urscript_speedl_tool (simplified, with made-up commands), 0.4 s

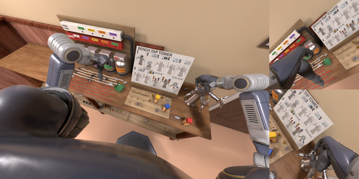R 396 473 309, 0 100 0, -9 0 100, 6, tips 18 31 107, 18 60 109, 7 44 65, -10 43 57, -22 42 52. L -161 377 358, 0 100 0, -33 0 -94, 96, tips 15 12 123, 21 -106 124, 4 -106 125, -13 -107 122, -28 -104 102. Base. Camera 1507, 0 85 53, 100 0 0

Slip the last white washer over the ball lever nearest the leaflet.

right: speedl(in_tool([-0.001, 0.001, 0.049, 0.00, 0.00, 0.00]), a=5)
right: rq_move(255)
right: set_thumb([0.000, 0.000, 0.000])
right: set_index([0.000, 0.000, 0.000])
right: set_middle([0.000, 0.000, 0.000])
right: set_ring([0.000, 0.000, 0.000])
right: set_little([0.000, 0.000, 0.000])
left: speedl(in_tool([0.000, 0.000, 0.000, 0.00, 0.00, 0.00]), a=5)
left: rq_move(0)
left: set_thumb([0.000, 0.000, 0.000])
left: set_index([0.000, 0.000, 0.000])
left: set_middle([0.000, 0.000, 0.000])
left: set_ring([0.000, 0.000, 0.000])
left: set_little([0.000, 0.000, 0.000])
set_base([0.000, 0.000, 0.000])
